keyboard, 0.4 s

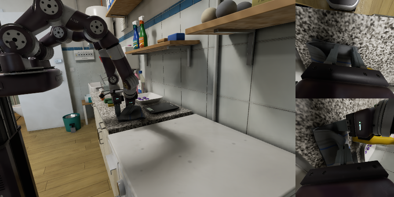R -135 255 916, -20 70 68, -21 -71 67, 3. L -213 320 959, 1 100 0, -33 0 94, 40. Camera 357, -2 24 97, 100 6 0

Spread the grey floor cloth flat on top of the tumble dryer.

R> x3 L> f2 x21
